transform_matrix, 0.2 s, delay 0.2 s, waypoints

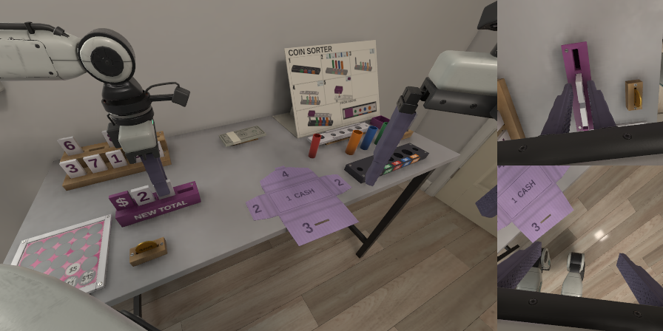R 425 -118 186, 0 0 -100, 0 -100 0, 128. L 347 339 72, 0 0 -100, -67 -75 0, 25. Base. Camera 147 35 394, 69 31 -65, 41 -91 0
right matrix: 1.000 0.000 0.000 0.425 0.000 -1.000 0.000 -0.118 0.000 0.000 -1.000 0.186; gripper: 0.128
left matrix: 0.745 -0.667 -0.003 0.347 -0.667 -0.745 0.001 0.339 -0.003 0.001 -1.000 0.072; gripper: 0.025
base: 0.000 0.000 0.000

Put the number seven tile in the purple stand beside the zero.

left matrix: 0.746 -0.666 0.001 0.348 -0.666 -0.746 -0.003 0.366 0.002 0.001 -1.000 0.130
